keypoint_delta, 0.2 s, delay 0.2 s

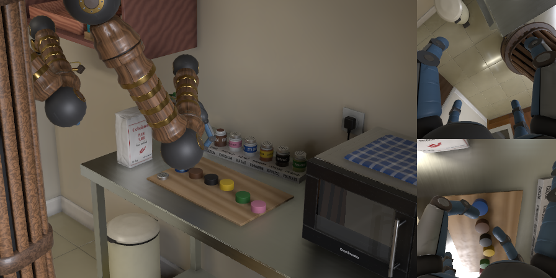R -67 920 1999, 0 100 2, 100 0 -8, 46, tips 0 -33 163, 146 0 157, 0 33 163, -146 0 158. L -514 825 2089, 0 100 0, 86 0 -52, 195, tips 0 110 179, 110 0 179, 0 -110 179, -110 0 179. Camera 988, 0 40 92, 100 0 0

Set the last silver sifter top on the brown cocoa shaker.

R439520453497500503504500489t500500500i500500500m500500500r499500499 L500500500499500500499500500
